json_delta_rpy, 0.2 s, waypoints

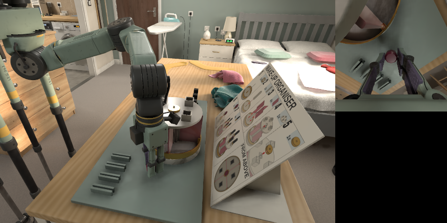R 746 -234 60, 0 0 -100, 72 -70 0, 30. Base. Camera 860 -587 458, -17 84 -52, 98 21 1

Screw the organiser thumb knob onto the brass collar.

{"arm": {"position": {"x": 1.5, "y": 2.7, "z": 42.2}, "rotation": {"roll": 0.0, "pitch": 0.0, "yaw": 0.8}, "grip": 0.00}}
